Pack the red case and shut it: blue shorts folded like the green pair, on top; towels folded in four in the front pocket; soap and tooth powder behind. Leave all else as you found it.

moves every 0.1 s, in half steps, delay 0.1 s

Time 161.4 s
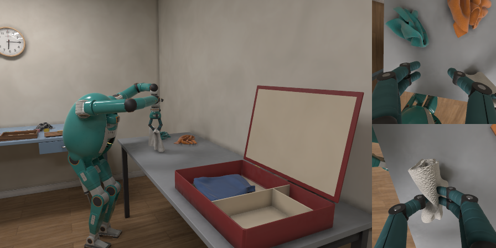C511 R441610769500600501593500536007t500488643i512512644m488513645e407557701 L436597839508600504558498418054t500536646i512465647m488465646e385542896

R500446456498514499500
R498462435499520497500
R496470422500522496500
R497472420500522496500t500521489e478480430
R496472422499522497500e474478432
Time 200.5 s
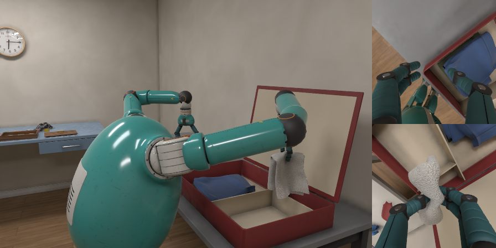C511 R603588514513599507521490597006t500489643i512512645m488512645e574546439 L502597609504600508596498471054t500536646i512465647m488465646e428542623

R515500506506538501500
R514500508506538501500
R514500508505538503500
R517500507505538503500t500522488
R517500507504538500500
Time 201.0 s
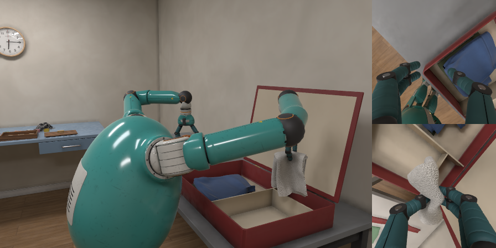C511 R607588515514599508553486583006t500489643i512511645m488512646e574547442 L502597608504600508596498471054t500536646i512465647m488465646e428542623

R515500506504538500500e498490512
R514500508506538501500
R514498508506538501500
R515500506506538501500
R517500507506536501500
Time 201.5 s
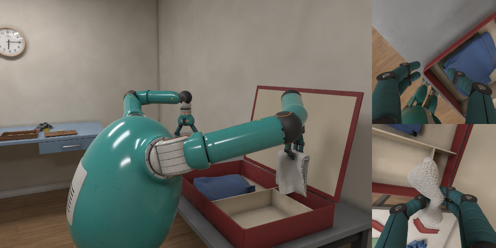C511 R611588517515599507579484559006t500489643i512512645m488512646e574546445 L502597608504600508596498471054t500536646i512465647m488465646e428542623

R514500508506534501500
R509500505503522502500
hold
R500500500500502500500
hold
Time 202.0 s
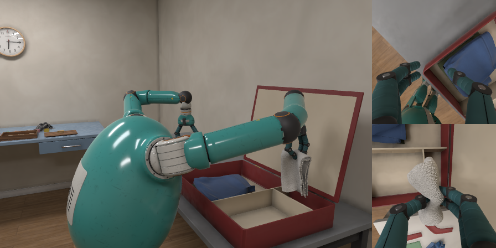C511 R614588519515599508589483542006t500489643i512511645m488512646e574546447 L503597608504600508596498471054t500536646i512465647m488465646e428542623

hold
hold
hold
hold
hold
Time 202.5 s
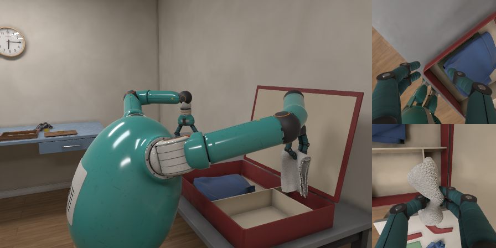C511 R613588519516599507589483542006t500489643i512511645m488512646e574546447 L503597608504600508596498471054t500536646i512465647m488465646e428542623

hold
hold
hold
hold
hold
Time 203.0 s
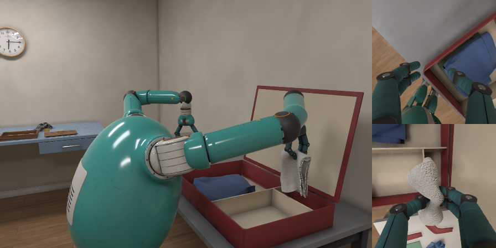C511 R613588518516599507589483542006t500489643i512511645m488512646e574546447 L502597608504600508596498471054t500536646i512465647m488465646e428542623

hold
hold
hold
hold
hold
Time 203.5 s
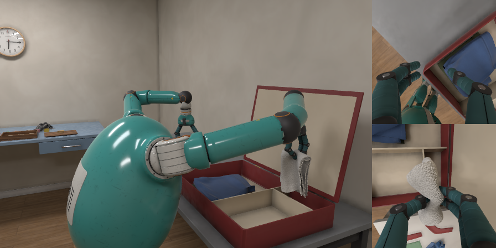C511 R613588518516599507589483542006t500489643i512511645m488512646e574546447 L502597608504600508596498471054t500536646i512465647m488465646e428542623

R512506507501502498500
R525514512502502497500
R531518515502500497500
R530520512503500495500
R512528507503500495500
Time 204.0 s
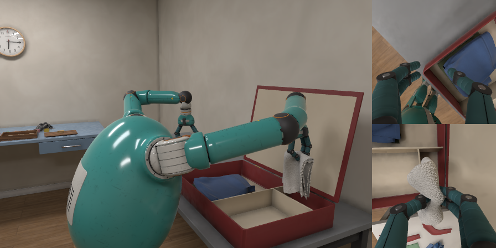C511 R619591521518598509589480542006t500489643i512512645m488512646e574548451 L503597609504600508596498471054t500536646i512465647m488465646e428542623

R497540498m500481491
R490544494503502495500
R486544492503502495500
R476534486503500495500e505508464
R462522483503500495500e502496457
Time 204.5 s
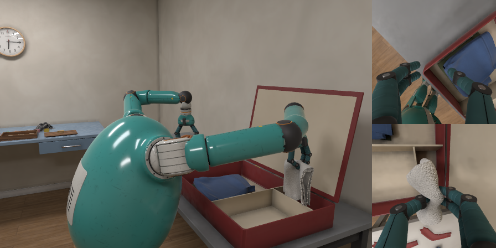C511 R617601520522597511588476541006t500489643i512512645m488512646e575553444 L503597608504600508596498471054t500536646i512465647m488465646e428542623

R455516479503500495500
R453516478503500495500
R456518477504502493500
R456518480503502495500
R455518479503500495500i500482492
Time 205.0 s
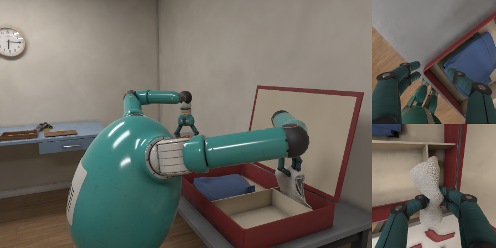C511 R605606515528595513586469540006t500489643i512512646m488512646e575553432 L503597608504600508596498471054t500536646i512465647m488465646e428542623

R456516480503500495500
R456522480502500497500
R458528481502500497500
R461530480502500497500
R463528481502502497500
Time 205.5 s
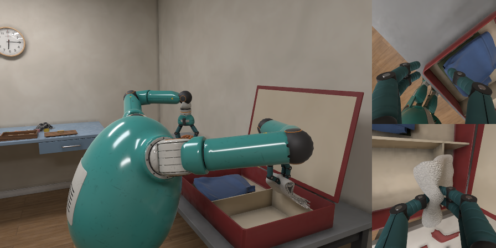C511 R594612509532593516584464540006t500490643i512512646m488512646e574555425 L502597608504600508596498471054t500536646i512465647m488465646e428542623

R460528482502502497500
R460530482502500497500e497504485
R461530480502500497500
R462528483502500497500
R462534483m500481491
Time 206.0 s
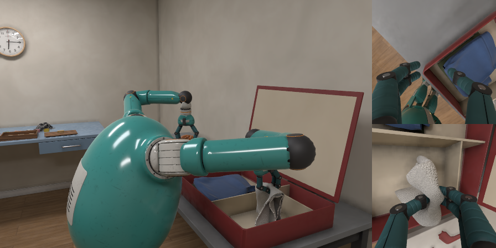C511 R583620504536592517583460539005t500490643i512512646m488513646e573558420 L502597608504600508596498471054t500536646i512465647m488465646e428542623

R464540482
R464542482
R464542482
R463540484
R463540484
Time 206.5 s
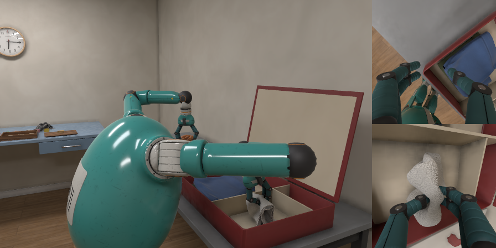C511 R573631500536592517583460539005t500490643i512512646m488513646e574564419 L502597608504600508596498471054t500536646i512465647m488465646e428542623

R468540484
R471536486499500502500e501518503
R473534487
R472534489499500502500
R471536486498502503500
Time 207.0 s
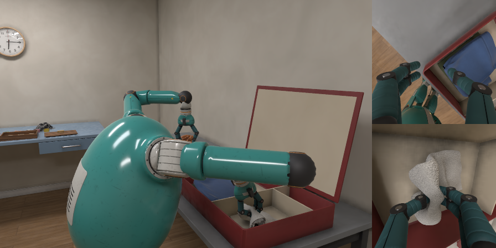C511 R565641496535592517583461539005t500490643i512512646m488513646e574570419 L502597608504600508596498471054t500536646i512465647m488465646e428542623

R473534487
R483520493499500502500
R495506497
hold
hold
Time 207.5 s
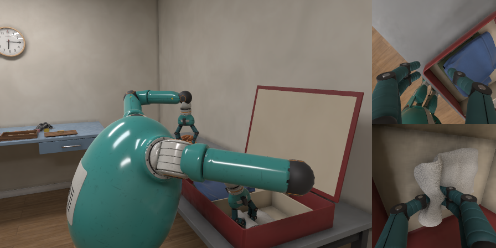C511 R561647494534593516584463540006t500490643i512512646m488513646e574574420 L502597608504600508596498471054t500536646i512465647m488465646e428542623

R500502500500500504500t500520490i500483492m500482492
R500502500498500508500t500519491i500484493
R500502500495500509500t500513494i500488495m500488495
R500500500495502509500t500501500i500499499m500498499
R500500500498502508500t500489502i500508501m500508501
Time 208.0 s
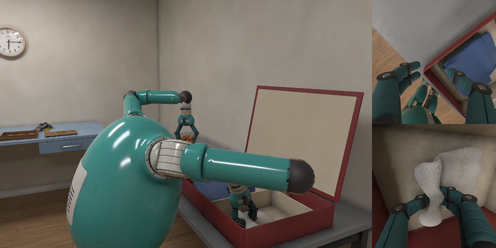C511 R560647494528595513586469540008t500488644i512514646m488514646e574573420 L502597608504600508596498471054t500536646i512465647m488465646e428542623

R500500500498500508500t500492502i500505501m500505501
R500502500495500509500t500485501i500512500m500512500
R502502501495500509500t500492500i500507500m500507500
R502500501498500508500t500491500i500513500m500513500
R500500500499500506500t500498500i500509500m500509500
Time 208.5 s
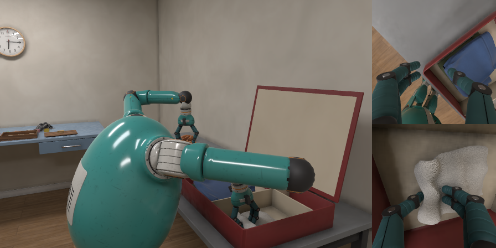C511 R560647494521597510588477541036t500472646i512526647m488526647e574572420 L502597608504600508596498471054t500536646i512465647m488465646e428542623

R500500500497500505500t500495500i500513499m500513499
R500500500496500507500i500505500m500510499
R500498500496500507500t500494500i500504500m500505500
R500500500496500507500t500494500i500502501
R500500500497500505500t500495500i500502500
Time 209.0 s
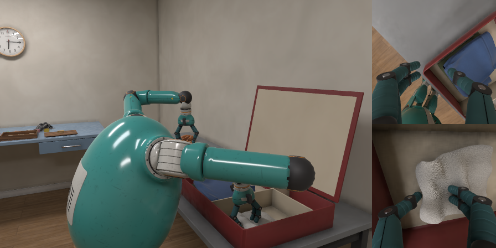C511 R560647494515599507589483542054t500465646i512536646m488537646e574571420 L502597608504600508596498471054t500536646i512465647m488465646e428542623

R500496500497500505500t500496500i500502500
R498480499497500505500i500502500e500480500
R497464498497500505500t500498500i500502500m500501500e500470500
R497454498
R495454497498500503500t500498500i500502500m500502500
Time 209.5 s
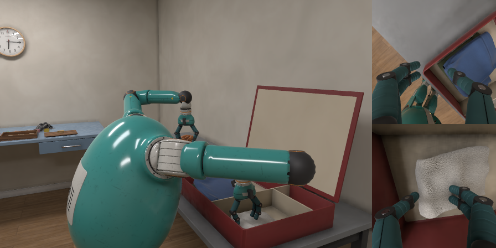C511 R559641493511599505590488542059t500461646i512538647m488538646e574566420 L502597608504600508596498471054t500536646i512465647m488465646e428542623

R497454498499500506500t500499500i500501500
R498452499499500506500
R505440503
R512428507
R518422508
